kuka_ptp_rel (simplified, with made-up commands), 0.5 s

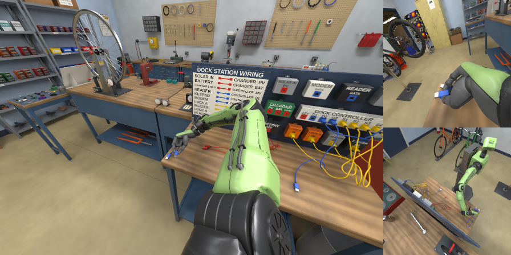R joints -41 96 72 59 130, 404 -455 41, -10 76 -64, 99 8 -6, 2, tips 14 35 123, 21 59 125, 7 45 62, -10 43 56. Torso joints 652. Base. Head -60 36. Camera 94 -76 544, 41 -70 -58, -86 -50 0

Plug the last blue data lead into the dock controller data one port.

PTP_REL {A1 -1.16, A2 1.88, A3 -0.05, A4 -0.01, A5 -1.76}
GRIP(0.0)
SET_thumb({thumb_x 1.5, thumb_y 1.0, thumb_z -0.7})
SET_index({index_x 0.6, index_y -0.9, index_z -0.9})
SET_torso({t1 2.7})
